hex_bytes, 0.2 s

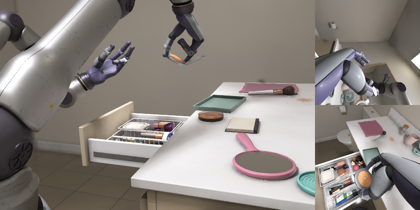R 62 79 1002, -46 87 15, 85 39 35, 34, tips 16 11 137, 26 92 138, 5 32 79, -11 27 71. L -126 42 1039, 67 -65 -36, -49 -2 -87, 85, tips 17 0 137, 27 -102 138, 6 -102 138, -11 -30 88. Camera 427, -1 23 97, 100 4 0

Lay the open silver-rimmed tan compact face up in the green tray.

79C95E8377337116BAD128008008008008008008008008008008008008008008008008008002FE800800800800800800800800800800800800
